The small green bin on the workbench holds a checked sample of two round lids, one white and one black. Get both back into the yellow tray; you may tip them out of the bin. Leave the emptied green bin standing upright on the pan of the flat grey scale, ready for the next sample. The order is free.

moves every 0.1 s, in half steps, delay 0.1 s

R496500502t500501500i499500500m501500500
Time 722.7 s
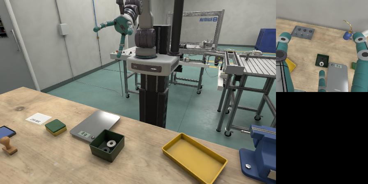C526 R480516385472549417421537549119t500431623i559534623m441534623e510452473

R494506497t500512500i490494500m510494500
R489518489502500502500
R479540477506500503500t500511499i491495499m509495499
R468562468511500505500t500507499i491495499m509495499
R462584467513498508500t500506500i490494500m510494500
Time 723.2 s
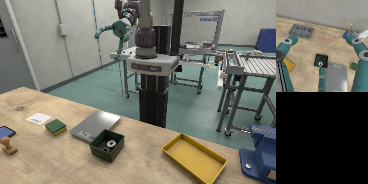C526 R478522382471550419420534550098t500444623i548528623m452528623e508452468

R462598477515498510500t500505500i489494500m510494500
R463606489515498510500t500505500i489494500m511494500
R464608498517498508500t500506500i496498500m505497500
R468608500517498508500t500508500i496497500m504497500
R468608500517496508500t500509500i497498500m503498500
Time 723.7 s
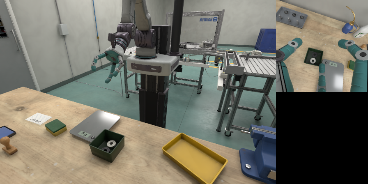C526 R469548377468559426417521552073t500453623i536521623m464521623e497460443

R468608498517496508500t500501500i499499500m501499500
R468608498517496508500t500506500i487492498m513492498
R468608500517496508500t500504500i499499500m501499500
R468606500517494506500t500512499i488493498m512493498
R470604498517494506500t500501500i505503501m495503501
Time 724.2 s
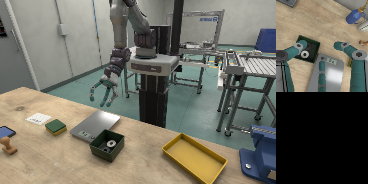C526 R461576376467567434414507550056t500462623i529517623m471517623e485479423

R472598499515494506500t500499500
R476580501512496503500
R482556502508498503500i503502500m497502500
R490530503504498500500
R498510504502498500500
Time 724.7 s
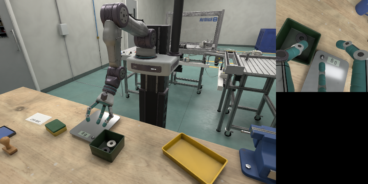C526 R456596375467573440412499547062t500463623i533519623m468519623e477497415

R500500504
R500498504500500500500
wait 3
R498498504
hold
hold
Rt500501500i499499500m501499500
R496504498t500505500i496497500m504497500
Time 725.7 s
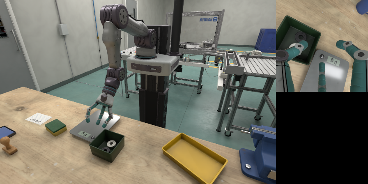C526 R455597376467573440412498547062t500463623i533519623m467519623e477498414

R493512493
R488528486t500505500i496497500m504497500
R484540484500500502500t500505500i496497500m504497500
R487552488t500505500i495497500m504497500
R494554497t500503499i496498499m504498499
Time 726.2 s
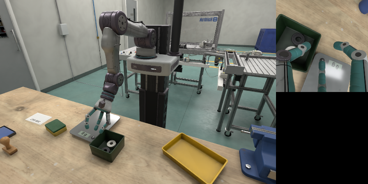C526 R453603372466573440412498547049t500469623i527516623m473516623e476504413

R498542502500500500500t500511497i485491495m515491495
R500528504t500504499i495497498m505497498
R500516504t500512497i486492495m514492495
R500510502t500505502i497498503m503498503
R500506502t500507502i494497503m506497503
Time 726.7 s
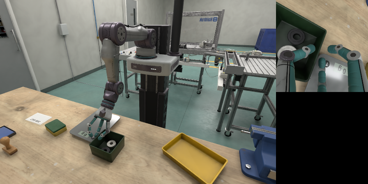C526 R453612372466573441412498547023t500480621i515509620m485509620e474513411

R502504502t500502502i500500502m500500502
R502502502t500512495i485491492m515491492
R502504502t500503500i498499500m502499500
R502504502498502498500t500507497i491495496m509495496
R502504500t500512493i485492490m514492490
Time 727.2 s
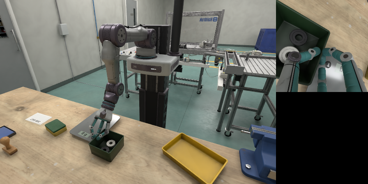C526 R453613372467573440412498547005t500489621i507504620m493504620e474515411

R502504500t500517490i480488484m520488484
R502506500t500513493i486492489m514492489
R502506502500500498500t500510495i488493491m512493492
R502508502t500508496i490494493m510494494
Rt500507497i491495495m508495495
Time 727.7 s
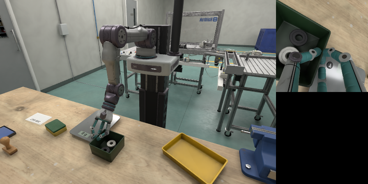C526 R453614371467573440412499548000t500491620i505503619m496502619e475516410

Rt500509495i488493492m511494492
Rt500517489i480488482m519489483
Rt500520487i477487479m522487480
Ri477487478m522487479
hold
Rt500520486
hold
Rt500515491i482490485m518490486
Rt500505497i493496496m507496496
R500506502t500499500i501500500m499500500
R500510502t500498500i502501500m498501500
R500512502
hold
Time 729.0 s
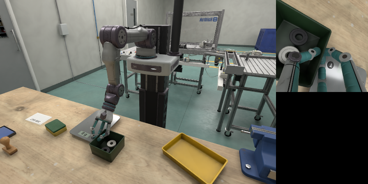C526 R454615372467573440412499548003t500489621i506503620m495503619e475517410

R500500500
Rt500495502i502501503m493504504
Rt500495503i502501504
hold
Rt500498501i498499501
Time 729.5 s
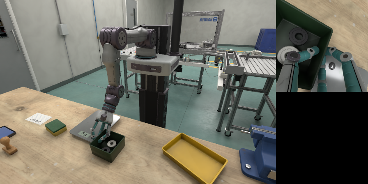C526 R454616371467573440412500548011t500485622i508505622m490506622e475517410

Ri496498500
Ri495497500
Ri495497500
Rt500506498i493496496m506496497
Rt500517492i482490485m519489488
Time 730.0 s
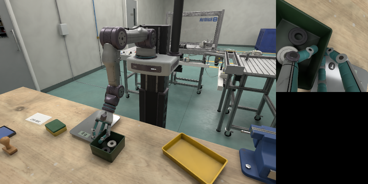C526 R454616371467573440412500548011t500484623i504502624m487507623e475517410

Rt500525485i474485473m528484477
Rt500523484i475486472m526485476
Rt500522485
Rm524486478
hold
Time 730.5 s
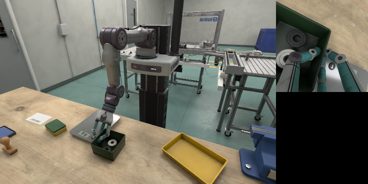C526 R454616371467573440412499548000t500490621i501500620m494503619e475518410

hold
R502494504
R502484502
R510466499498498500500
R521448492500494500500
R547436481500486502500
